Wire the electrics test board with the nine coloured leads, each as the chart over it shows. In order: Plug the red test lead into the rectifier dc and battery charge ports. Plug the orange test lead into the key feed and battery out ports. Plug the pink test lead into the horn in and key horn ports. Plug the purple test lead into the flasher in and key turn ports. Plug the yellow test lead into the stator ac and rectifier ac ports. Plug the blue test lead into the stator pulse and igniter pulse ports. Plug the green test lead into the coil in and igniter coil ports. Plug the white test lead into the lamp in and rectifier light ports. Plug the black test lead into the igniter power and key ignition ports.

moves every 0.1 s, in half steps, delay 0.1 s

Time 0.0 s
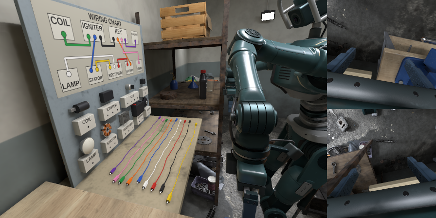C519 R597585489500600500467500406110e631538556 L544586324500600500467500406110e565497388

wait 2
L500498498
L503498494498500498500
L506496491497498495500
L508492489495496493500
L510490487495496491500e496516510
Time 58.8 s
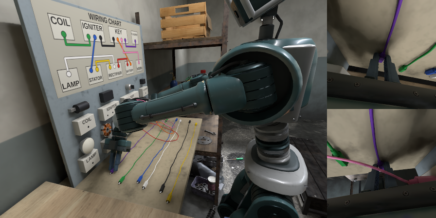C519 R485612542506582557401500511013e550542489 L438614395482582446595500470013e475540361

R515494494 L510480500e491480492
R530486491 L523460508502504500500
R543478485 L540450517502508500500
R558470479 L555448535506518503500
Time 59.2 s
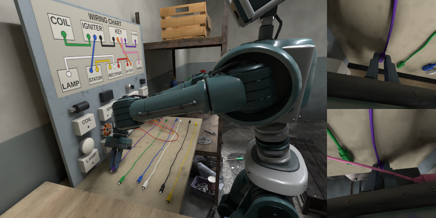C519 R489611541506582557401500511013e555541494 L441610395482582446595501469013e473537359

R567464473 L567454552507528505500
R561456461500496500500 L571458562509532506500
R546448453500492498500 L574462565509534506500e504478527
R516440450501488496500 L572462565509534506500e505474529
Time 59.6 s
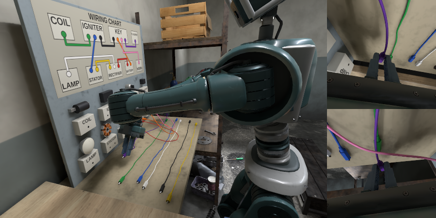C519 R501604535505582557400499510013e570535506 L454600405470584455588506452013e472532358

R488434451501484496500 L572462565509534506500
R463432466503480496500 L574462565510532504500
R449434479503478496500 L572464565510532504500
R446446493503482496500 L567466560509530506500
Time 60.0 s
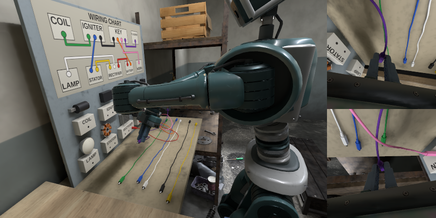C519 R501591525500581559400502498013e572529508 L470592419457585470573513433013e474527366

R453462502500486498500 L557474550507524505500e516482539
R466476507500490498500 L541482535506518503500
R479486505502494500500 L523490520502510500500
R490494500 L511496510502504500500
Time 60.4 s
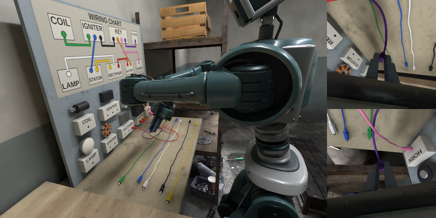C519 R491581525496580559401504487013e566525506 L482586430450585484558519421013e477524374

R496498499500498500500 L504498503500502500500
L500500500
L500500500500500500500
hold
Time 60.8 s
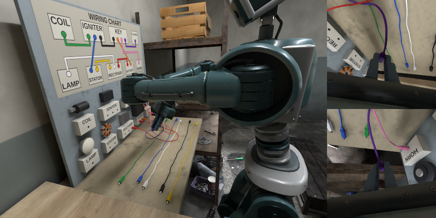C519 R490581525495580559401504486013e566525506 L483585431449585484557519420013e477524374

B500500497
B500500486
L500500500 B500500474
B500500470
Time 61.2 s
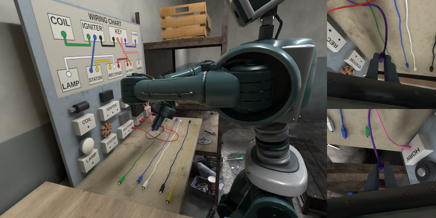C519 R492581526496580560401504487013e568525506 L484585432449585485556520419013e477524376

B500500479
hold
hold
hold
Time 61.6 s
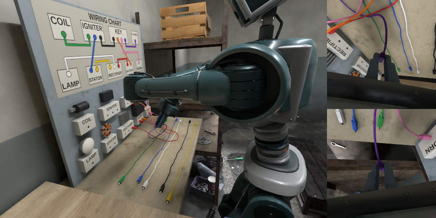C519 R501581532499580560400504493013e576525507 L487585439448585488551520416013e477524383

hold
hold
R494500499500496500500 L499498506500502500500
R488500496500490498500 L500494514502506500500
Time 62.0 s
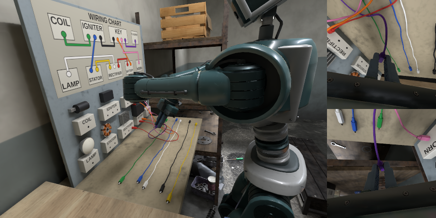C519 R501581532499580560400504493013e575525507 L487585438448585488551520416013e477524382

R479498494500482498500 L499488528504514503500
R471494493502474498500 L499482540506520503500
R464484496502466498500 L497476554506526503500
R460474497503462496500 L495470566508530503500
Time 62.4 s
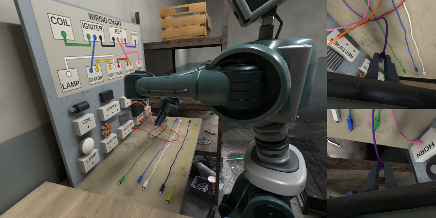C519 R497580531493580560402506481013e574524507 L487583444447584495543522412013e478522384

R459468501501460496500 L492468572510532504500
R461466502501460496500 L490468573510532504500
R463464502500462498500 L486466573510532504500e510476514
R463462502502462498500 L484464574509534506500
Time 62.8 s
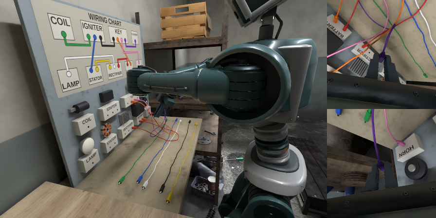C519 R488574531479580557412509454013e574521507 L485577458445583512522528406013e480519387

R463462504502460498500 L479466576509534506500
R465464502503460496500 L479470578510532504500
R467466501501460496500 L479470580510532504500
R470468499501462496500 L474470581510532504500
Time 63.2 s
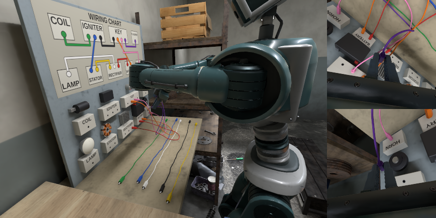C519 R481566531465579550429512431013e575518507 L481570475448580530498534406013e482516389

R477472494502462498500 L469474580510530504500e515498519
R484480489502460498500 L461478575508528503500e517498519
R497494483501464496500 L454484559506520503500
R503502480501470496500 L449490540504510501500
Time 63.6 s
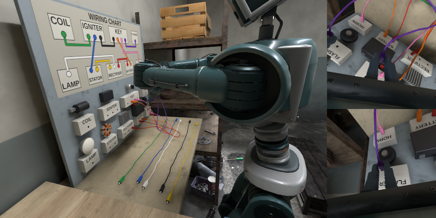C519 R476560530454580539451514414013e576516508 L474564491454576545477539411013e485515393

R498504486500478498500 L458496523504504501500
R491506494500486500500 L472500512502502500500
hold
R498502500
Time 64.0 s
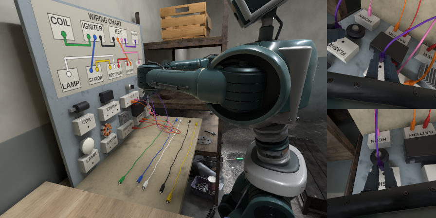C519 R475561527449580531467515407013e578517508 L465563498456575549472541413013e488517396

hold
hold
R495496505 L490498496
R490494511 L485496495
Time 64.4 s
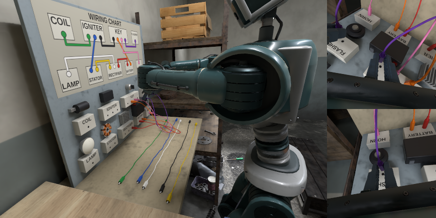C519 R475561527449580531467515407013e578517508 L465563498456575549472541413013e487517396

R486494510 L480496497
R485498508 L482498499
R485498508 L483500503
R483500507 L481500505
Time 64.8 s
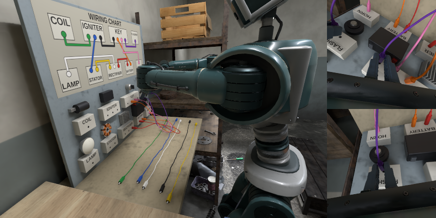C519 R472560529449580531467515407013e575517507 L461562497456575549472540413013e487518395

R479500507 L479500507500500502500
R476500508 L475500504
R472500510502500502500 L469502505501498504500
R470500509 L465502506
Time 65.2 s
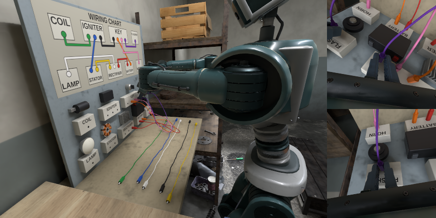C519 R469560530450581531467515407013e570518504 L459562498456575549471540413013e489519397

R474500508 L469502505
hold
hold
R485500506 L484502501502498502500
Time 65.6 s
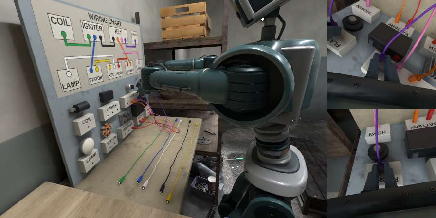C519 R468560531451581531467515407013e569518504 L458562498456575549471540413013e489519397

R493500503 L494500501
R498500502501500504500 L500500500500498500500e499490496
R502500500 L502500498
L502500498
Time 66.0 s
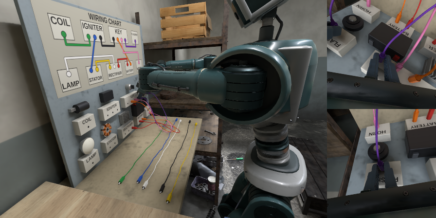C519 R468560531450581531467516407013e571517505 L458562498456575549472540413013e488518396

hold
R500500498500500500500
hold
R502500498500500500510 L502500498500500500510
R502500498500500500509 L502500498500500500509
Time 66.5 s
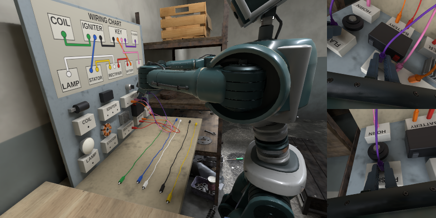C519 R468560531449580531467515407013e571517505 L458562498455575549472540413013e488518396

hold
hold
L502498500
R505490497 L505492497
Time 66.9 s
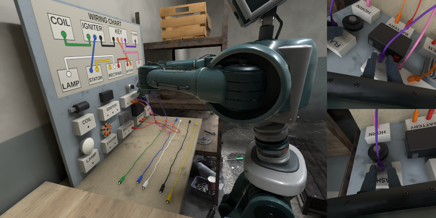C519 R469560530449580531467515407022e572517505 L458562498455575549472540413022e488518396

R513480492500502500500 L510484489
R521472485500510500500 L521476473
R526470478500518502500 L533474459500500500503
R526476476500528502500 L541488438
